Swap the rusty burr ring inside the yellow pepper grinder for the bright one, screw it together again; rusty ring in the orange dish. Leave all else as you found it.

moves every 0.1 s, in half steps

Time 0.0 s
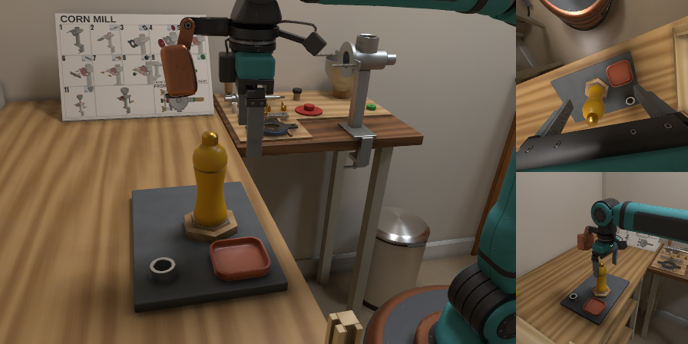C527 R500564403500600500512500401110

R502498501
R499496502500516500500
R495494503500542500500
R487492507500572500500
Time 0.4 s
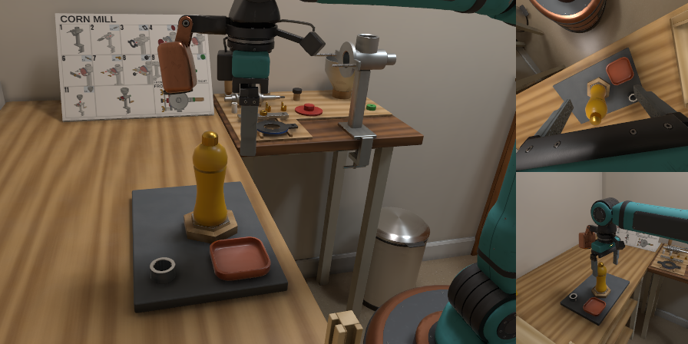C527 R499564403500600500497500400110

R484492510500598500500
R482490510500612500500
R482490510500618500460
R480488511500618500460
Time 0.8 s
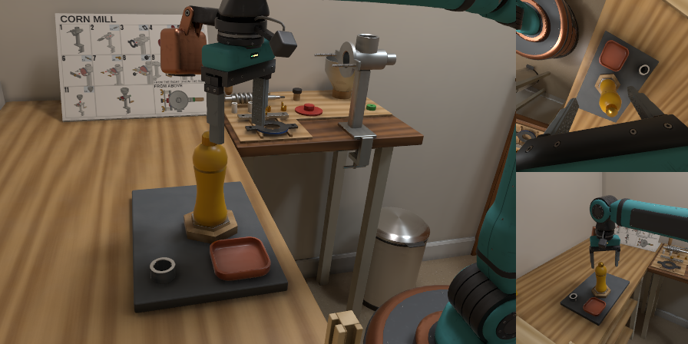C527 R496563405500600500441500419089

R480490511500620500460
R480490511500620500474
R480490511502620500500
R480488511502618500500
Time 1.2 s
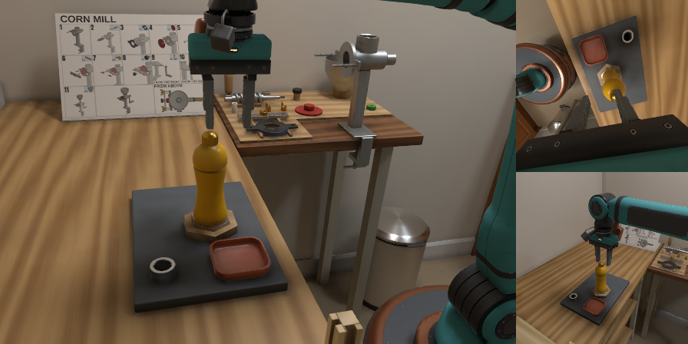C527 R491561407500600500400500491044

R480490511502618500500
R480490511500618500500
R480490511500620500500
R482490510500610500500
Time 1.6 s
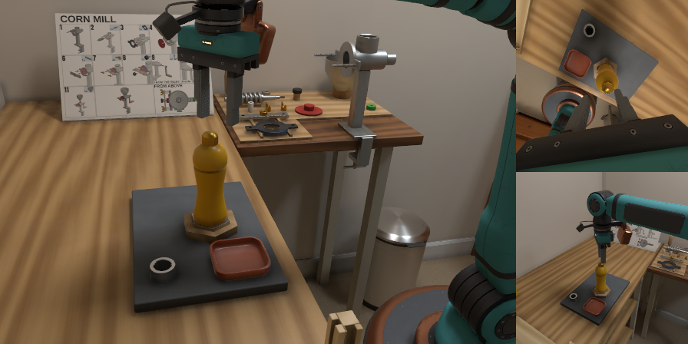C527 R487559409500600500421500562044

R485492508500598500500
R489492507500574500500
R493494504500552500500
R497496503500530500500
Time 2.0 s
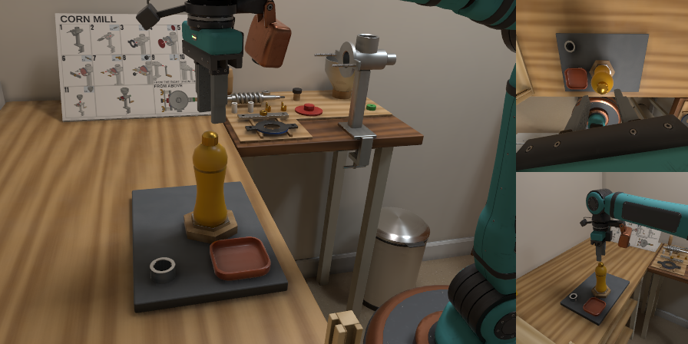C527 R485558410500600500456500590044

hold
hold
hold
hold
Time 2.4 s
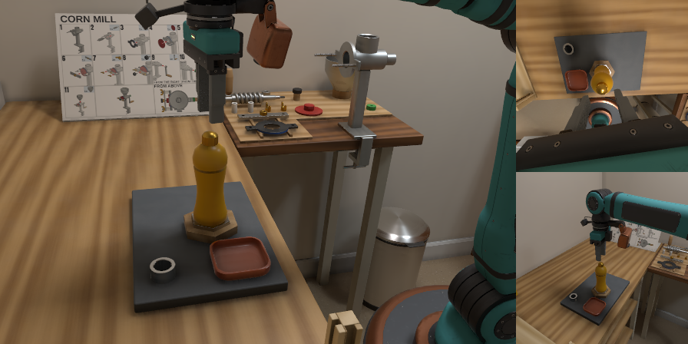C527 R485558410500600500459500591044

hold
hold
hold
hold
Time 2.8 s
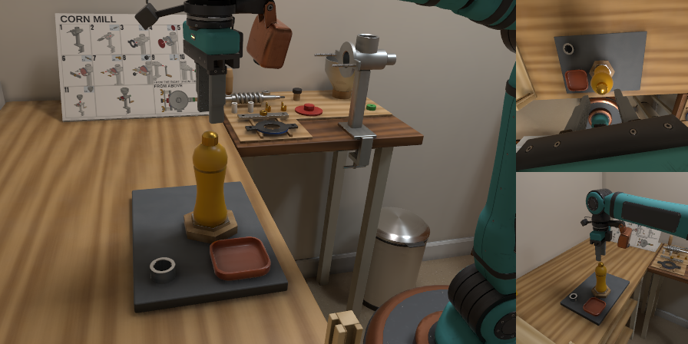C527 R485558410500600500459500591044

hold
hold
R502496501
hold
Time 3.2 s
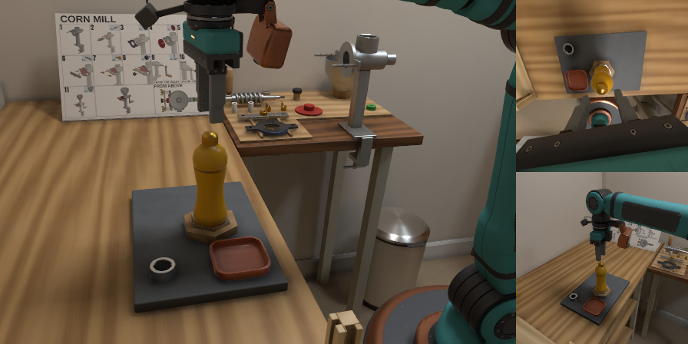C527 R485558410500600500458500591044

R504496501
hold
hold
hold
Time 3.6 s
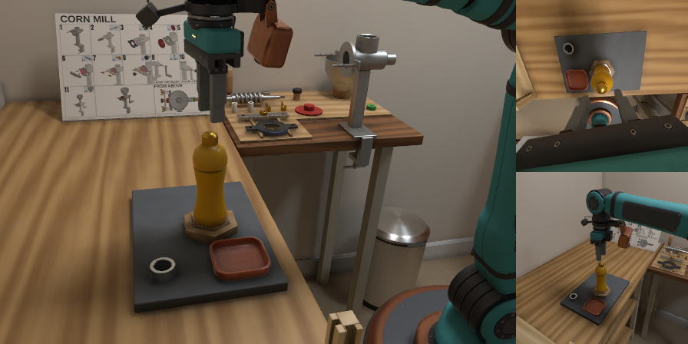C527 R485558410500600500458500591044

R500514500
R500532500
R502544500
R502542500
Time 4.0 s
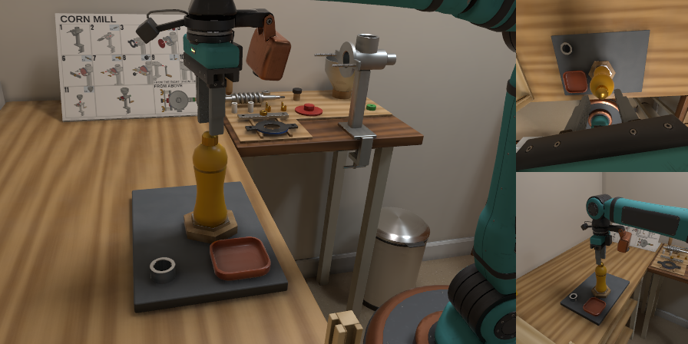C527 R485564410500600500458500591044

R502532501
R502522501
hold
R502502500
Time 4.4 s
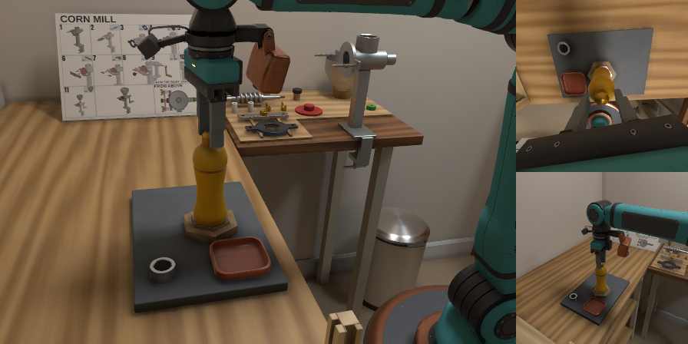C527 R485568410500600500458500591044

R502498500
R502498500500500500470
hold
hold
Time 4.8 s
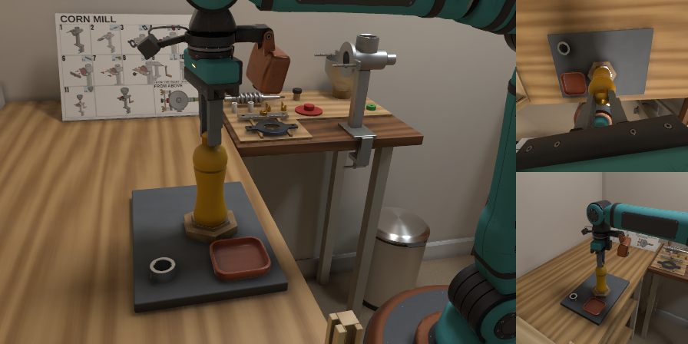C527 R485568410500600500458500591024

hold
hold
hold
R502496501500456502500
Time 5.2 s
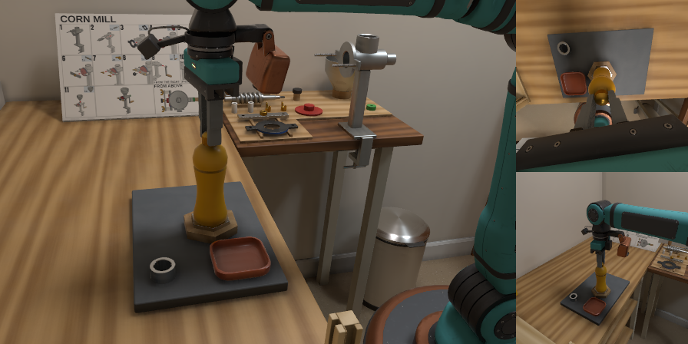C527 R485568410500600500458500591024

R502496501500414502500
R502496501500380500500
R502496500500372500500
R502496500500370500500
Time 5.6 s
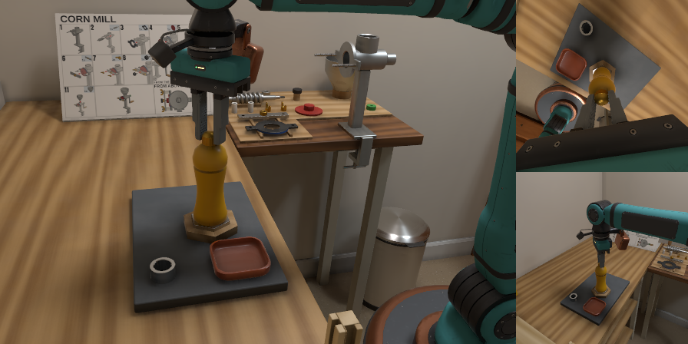C527 R485568410500600500408500540024

R502496500500368500500
R504496499500368500500
R504496499500368500500
R504498499500368500500
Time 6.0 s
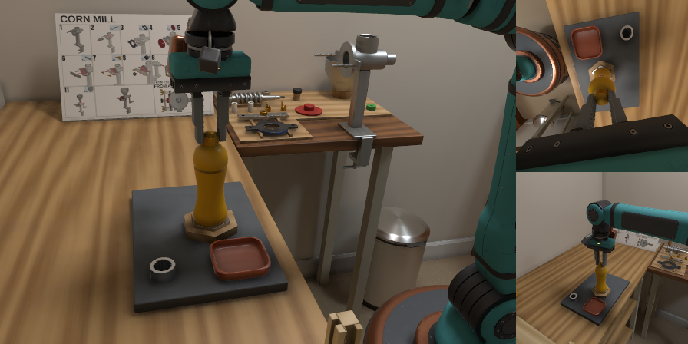C527 R485568410500600500409500459024

R502498501500368500500
R502498501500368500500
R502498501500368500500
R502498501500368500500
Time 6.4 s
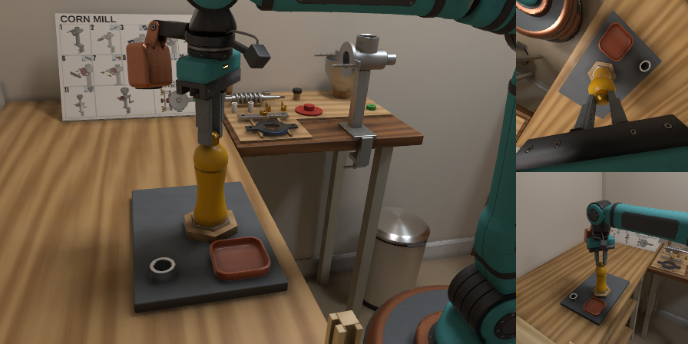C527 R485568410500600500459500409024

R502498500500368500500
R502498500500370500500
R502498500500368500500
R502498501500368500500
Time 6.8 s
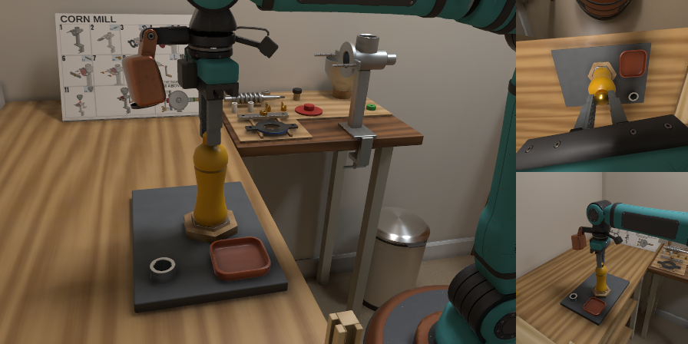C527 R485568410499600500549501413024

R502498501500368498500
R502498501500368498500
R502498501500368498500
R504498501500368500500
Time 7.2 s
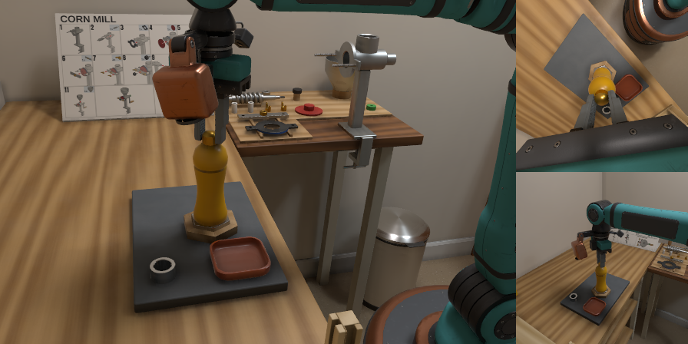C527 R485568410500600500598500478023

R504498501500370500500
R502498501500368500500
R502498500500368498500
R502498500501368498500
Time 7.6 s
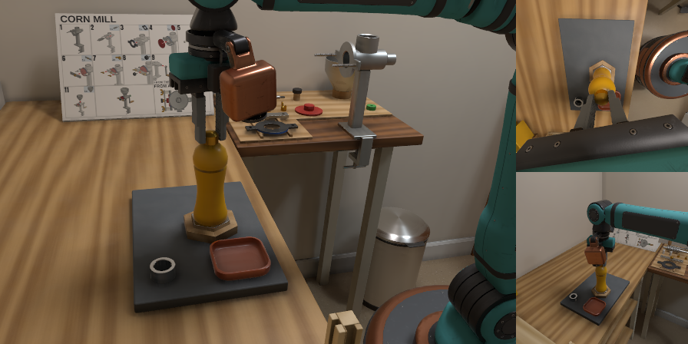C527 R485568410500600500582501557024

R502498501502370500500
R502496501500372500500
R502496501500382500513
R502498501502418500500
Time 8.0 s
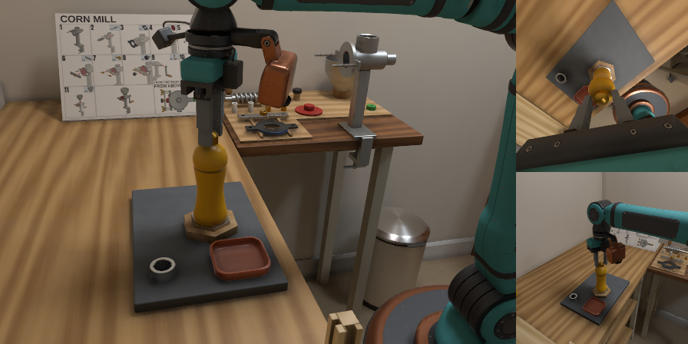C527 R485568410500600499519501598036

R502498500
hold
R502498500500506500500
R502498501500544500500
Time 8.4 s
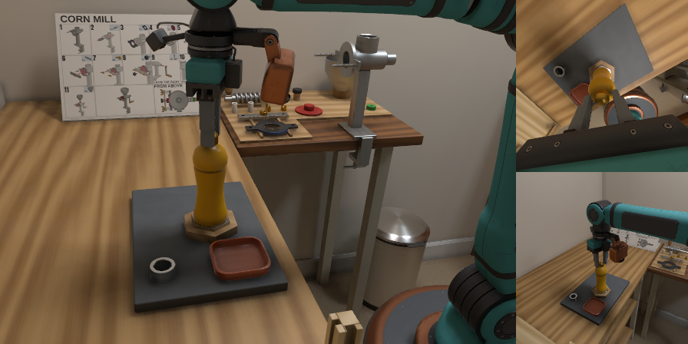C527 R485568410500600500512500599036

R502498501500584500500
R502496501500616500500
R502496500500628500500
R502498500498632500500
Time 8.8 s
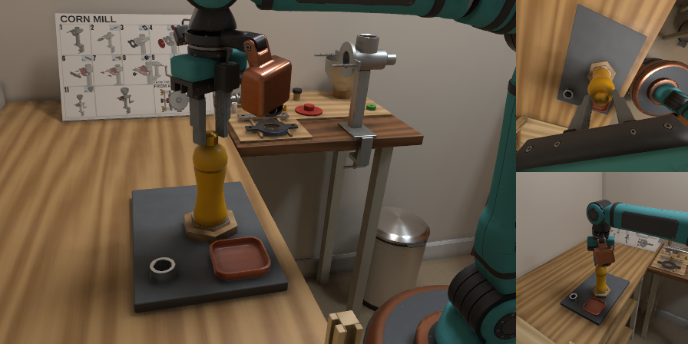C527 R485568410500600500574500568036

R502498500499632502500
R502498501500632502500
R502496501500632500500
R502498501500632500500
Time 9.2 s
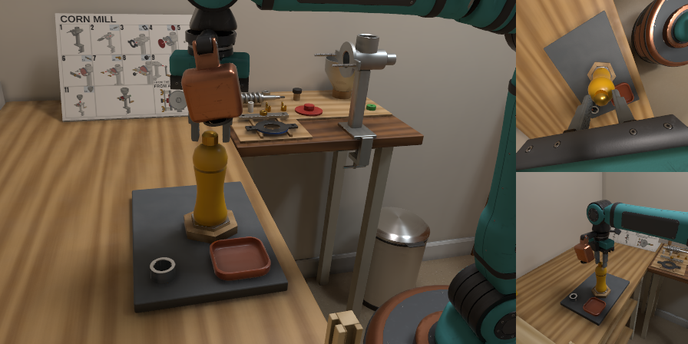C527 R485568410500600500600500491036

R502498500498632500500
R502498500500630500500
R502498500500630500500
R502498501500632500500
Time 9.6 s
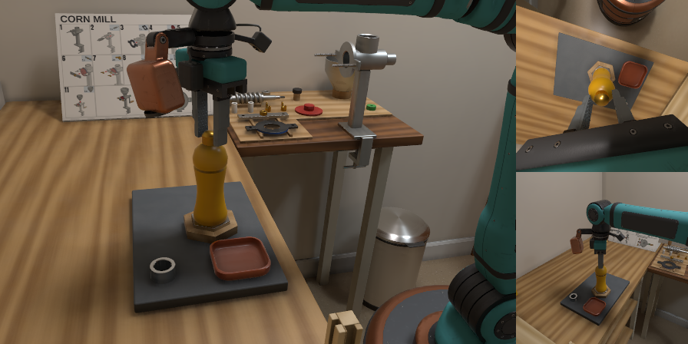C527 R485568410501600500561500421036

R502498501500632502500
R502496501500632502500
R502498500500632500500
R502498500500632500500
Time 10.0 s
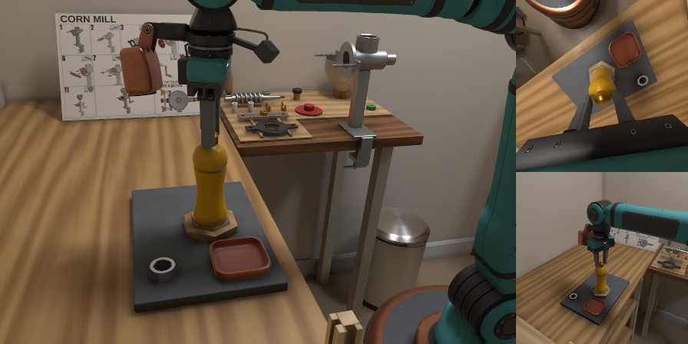C527 R485568410500600500482500402036

R502498500500632500500
R502496500500632500500
R502496501500632500500
R502498501500630500500
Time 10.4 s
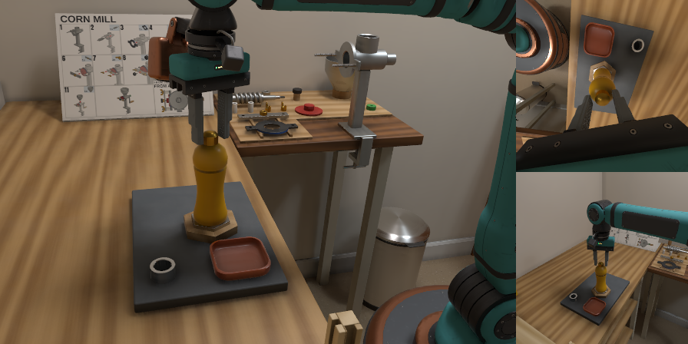C527 R485568410500600499415500447036

R502498501502630500500
R502498500500632500500
R502498500500632500500
R502498500500632500500
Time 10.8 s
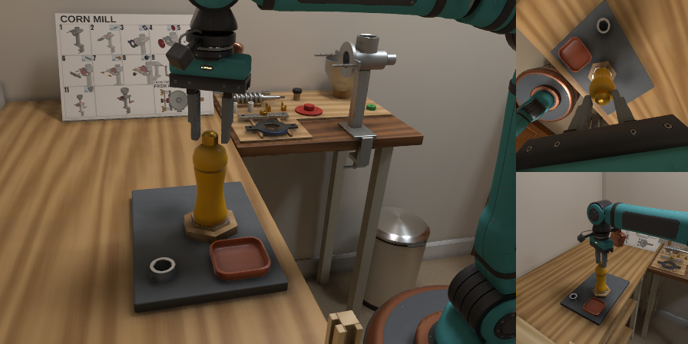C527 R485568410499600500404499527036

R502498500500630498500
R502498500500628498500
R502498501500618500500
R502496501500582500500
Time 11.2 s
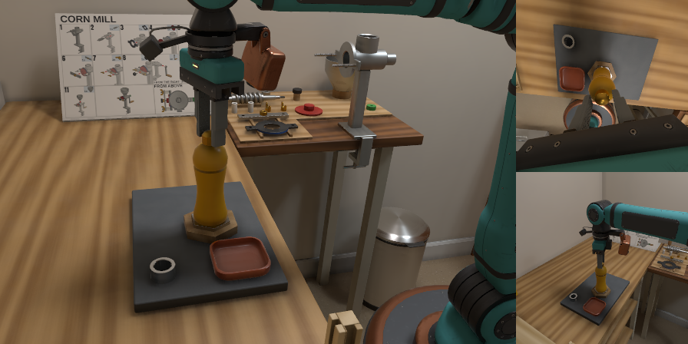C527 R485568410500600500450500587036

hold
hold
R500498500500500500477
hold
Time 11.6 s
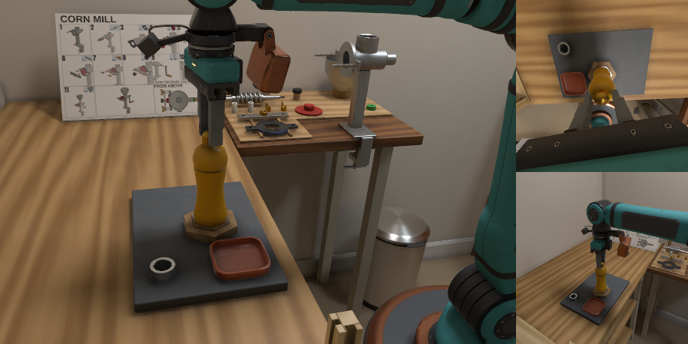C527 R485568410500600500459500591025

hold
hold
hold
hold
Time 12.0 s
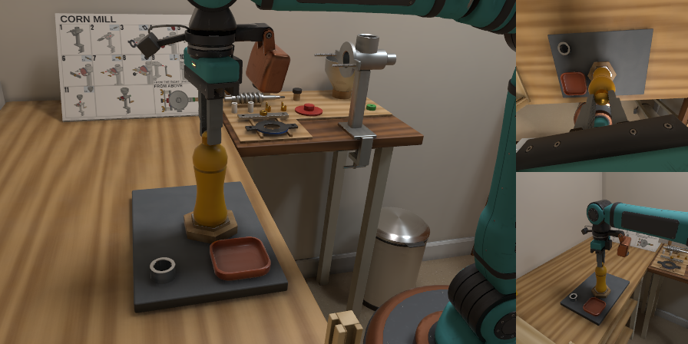C527 R485568410500600500458500591024

R502498501500458500500
R502498501500414500500
R502498501500380500500
R502498500500372500500
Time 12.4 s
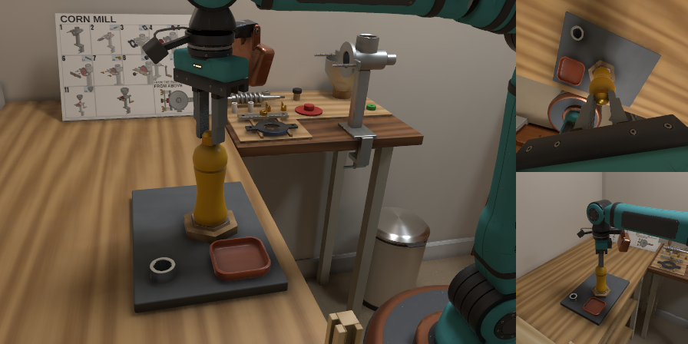C527 R485568410500600500418500558024

R502498500500370500500
R504498499500368500500
R504498499500368500500
R504498499500368500500
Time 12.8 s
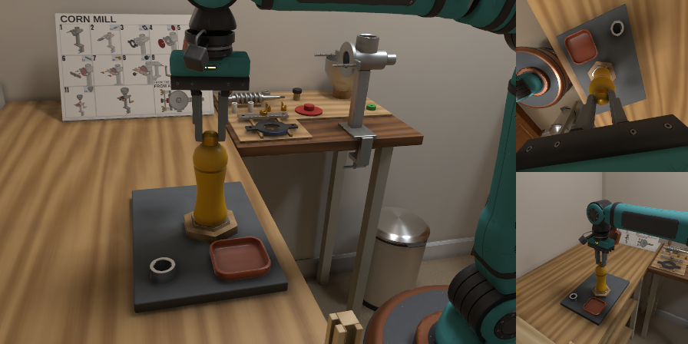C527 R485568410500600500401500489024

R502498501500368500500
R502498501500368500500
R504498501500368500500
R504498499500368500500
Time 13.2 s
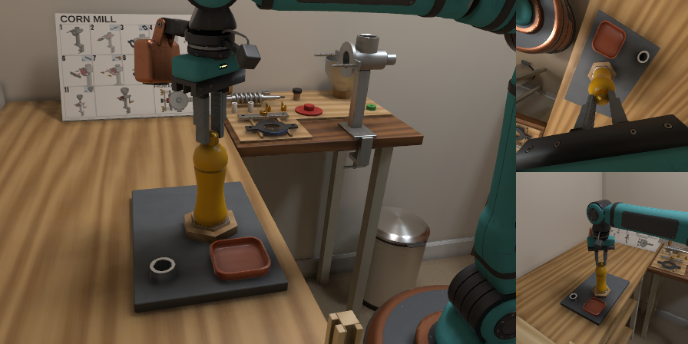C527 R485568410500600500441500419024

R504498499500368500500
R502498501500368500500
R502498501500368500500
R502498501500368500500
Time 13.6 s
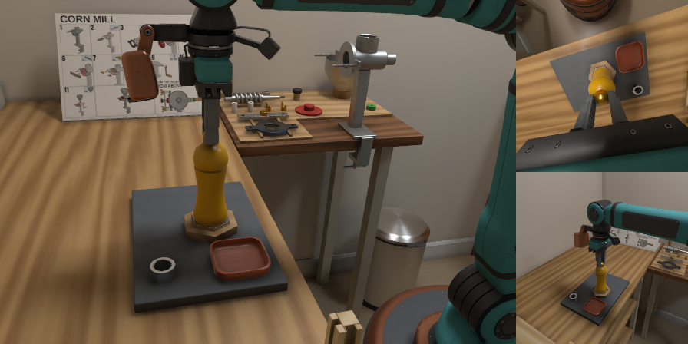C527 R485568410499600500530500405024

R502498501500368500500
R502498501500370500500
R502498501500370500500
R502498501502368500500
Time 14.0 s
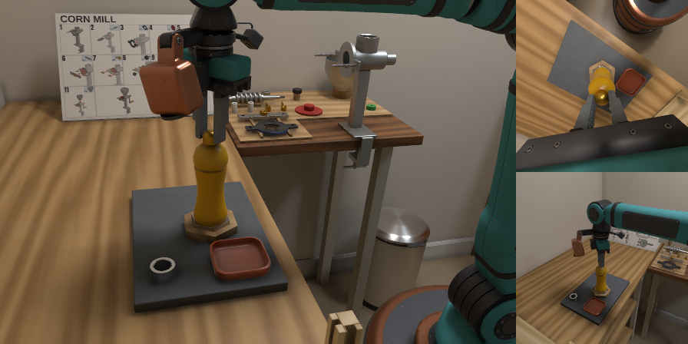C527 R485568410499600500591500458024

R502498500502368500500
R502498500502368500500
R502498501500368500500
R502498501500368500500
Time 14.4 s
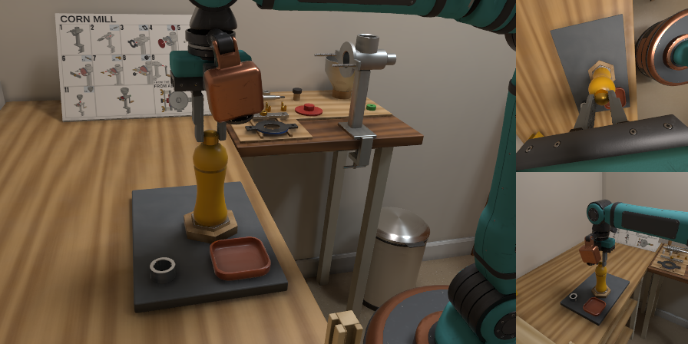C527 R485568410500600500596500529024

R502498501500368500500
R502498500502370500500
R502498500502372500500
R502498501500382500512
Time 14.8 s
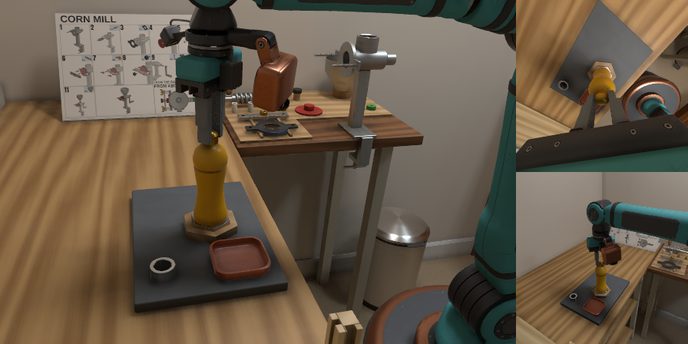C527 R485568410500600500535500594025

R502498501500418500500
hold
hold
R502498500500506500500
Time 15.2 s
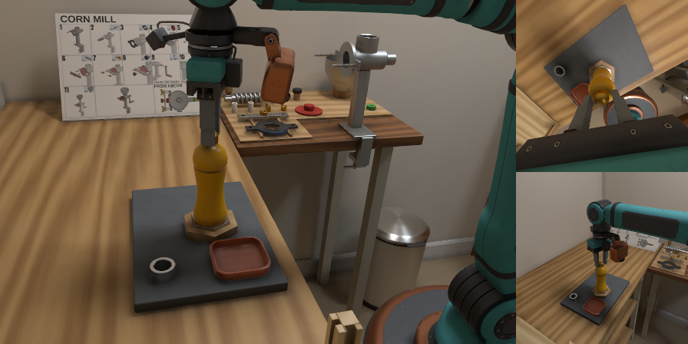C527 R485568410500600500509500600036

R502498500500544500500
R502498501500584500500
R502498501500616500500
R502498501500628500500
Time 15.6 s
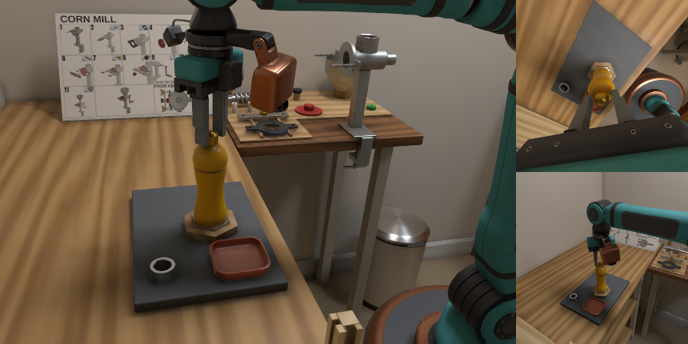C527 R485568410500600500549500587036

R502498500500632500500
R502498500500632500500
R502498500500632500500
R502496501498632500500
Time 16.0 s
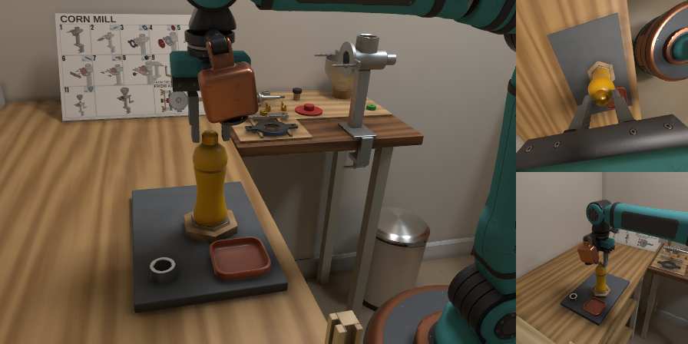C527 R485568410500600500598500522036

R502496501499632502500
R502496501500630502500
R502498500500630500500
R502498500500632500500
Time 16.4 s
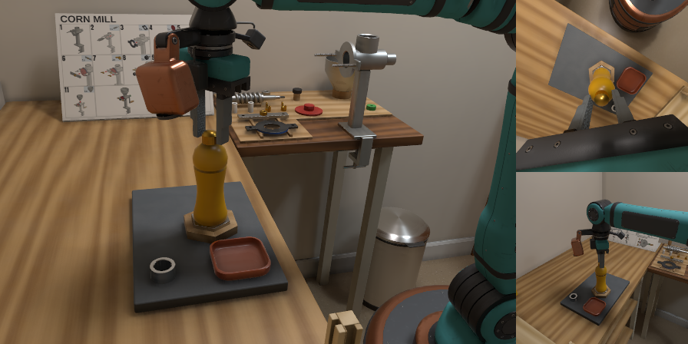C527 R485568410500600500576500435036

R502498500500632500500
R502498501500632502500
R502498501500632502500
R502498501500632500500
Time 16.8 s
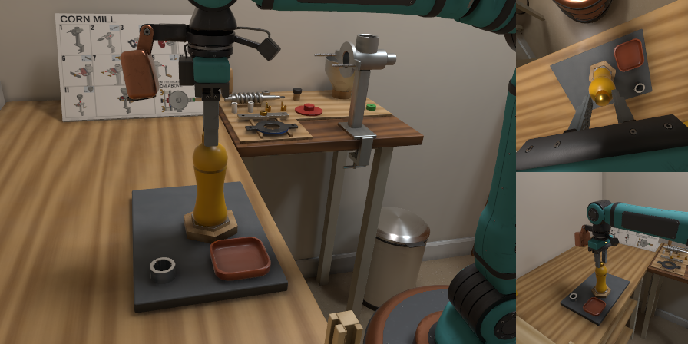C527 R485568410500600500503500400036

R502498500500632500500
R502498500500632500500
R502498500500630500500
R502496500500630500500
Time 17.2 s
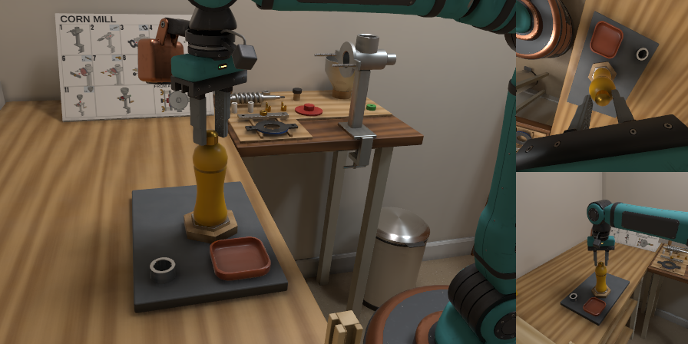C527 R485568410500600500428500430036

R502498500500632500500
R502498500500632500500
R502498501500632500500
R502496501500632500500
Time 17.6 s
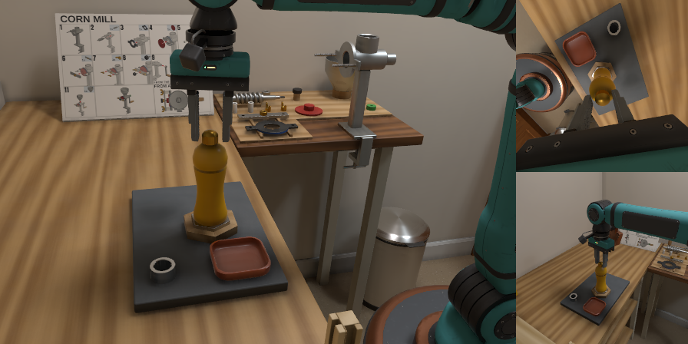C527 R485568410500600500400500506036

R502498501500632500500
R502498500500630500500
R502498500500628498500
R502498500500618498500
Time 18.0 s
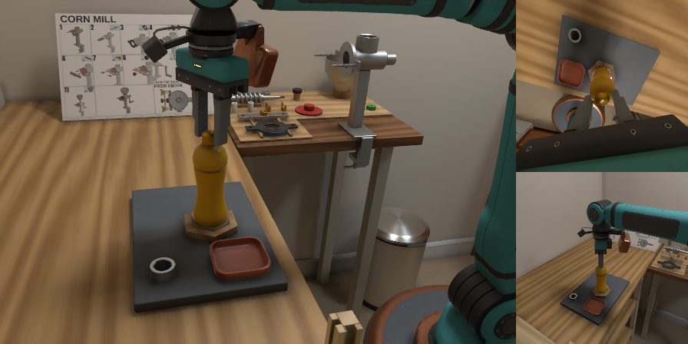C527 R485568410500600500436500577036

R502498501500580498500
R502498501500540500500
hold
R502496500500500500478
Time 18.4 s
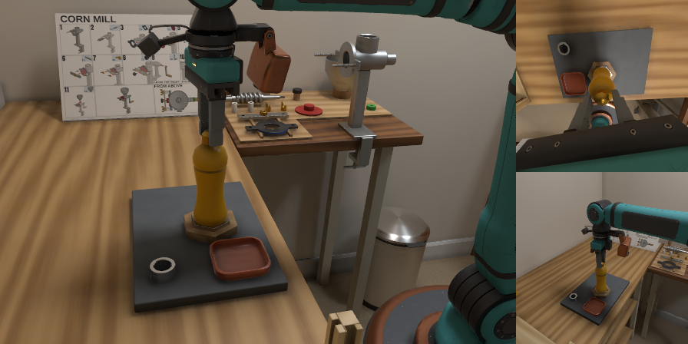C527 R485568410500600500459500591036

R502496500500498500500
hold
hold
hold
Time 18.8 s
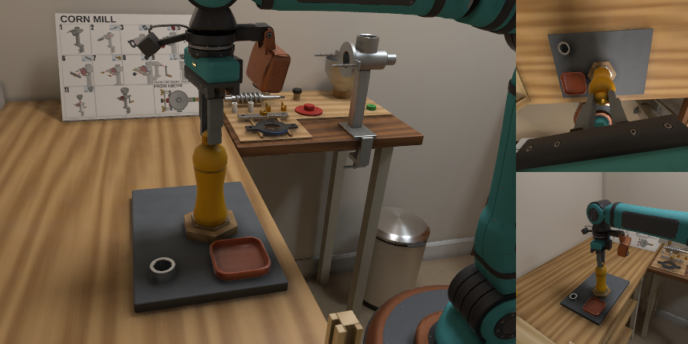C527 R485568410500600500458500591024

hold
R502498500500458500500
R502498500500414500500
R502498500500380500500
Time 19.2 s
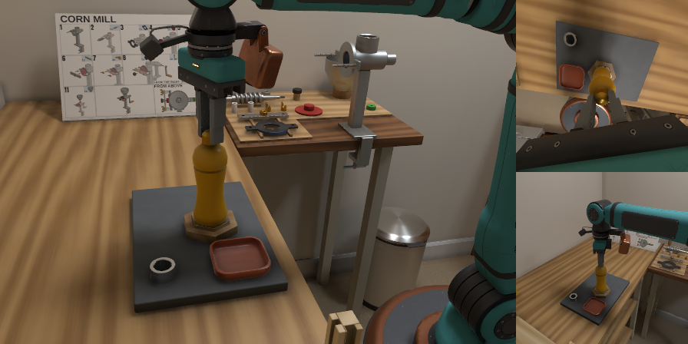C527 R485568410500600500431500573024

R502498500500372500500
R502498500500370500500
R502498500500368500500
R502498500498368500500
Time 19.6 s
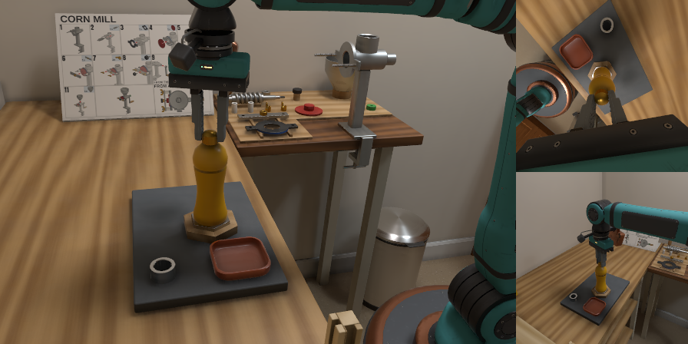C527 R485568410500600500400500499024

R502498500498368500500
R504498499500368500500
R504498499500368500500
R504498501500368500500
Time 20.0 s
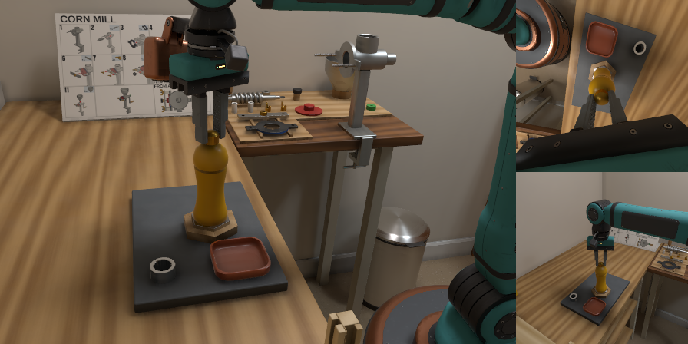C527 R485568410500600500433500426024

R502498501500368500500
R502498501500368500500
R502498501500368500500
R502498501500368500500
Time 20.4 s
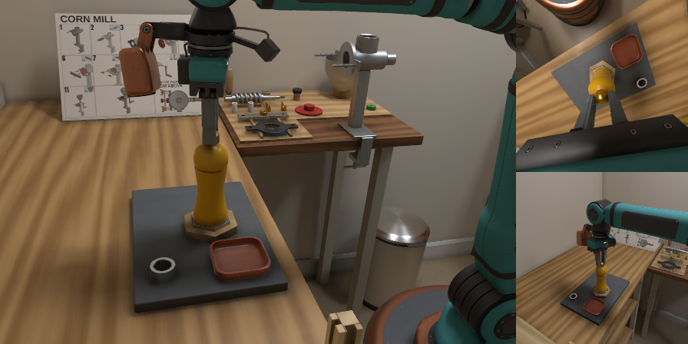C527 R485568410500600500510500401023

R502498501500368500500
R502498500500368500500
R502498500500368500500
R502498501500368500500
